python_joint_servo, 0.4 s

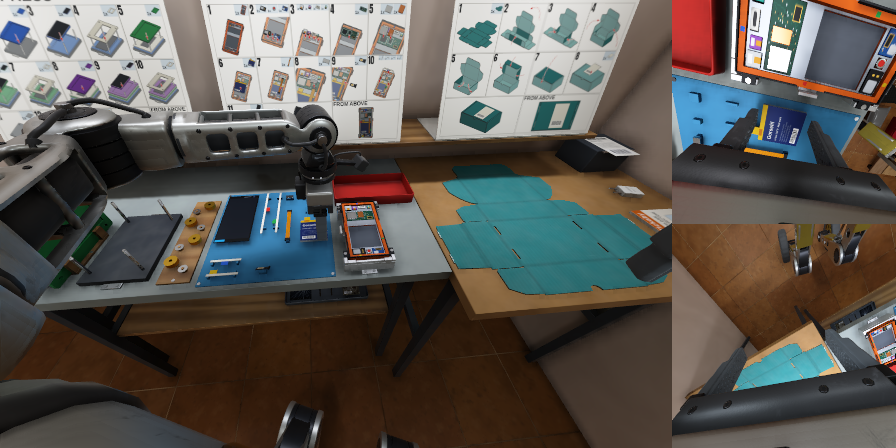R joints 122 69 -86 126 -60 109 -117, 295 -260 246, 0 0 -100, 0 100 0, 110. L joints 86 36 -92 93 -94 86 -13, 474 150 38, 0 0 -100, -94 -34 0, 70. Torso joints 354. Base. Head 15 45. Camera 119 21 407, 68 18 -71, 26 -97 0
right.servo_j([2.122, 1.198, -1.507, 2.202, -1.047, 1.900, -2.041])
right.gripper.move(0.110)
left.servo_j([1.503, 0.630, -1.602, 1.627, -1.632, 1.502, -0.223])
left.gripper.move(0.070)
torso.move(0.354)
base.move(0.000, 0.000, 0.000)
head.move(0.261, 0.786)

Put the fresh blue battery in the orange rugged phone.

left.servo_j([1.492, 0.628, -1.607, 1.622, -1.641, 1.491, -0.228])
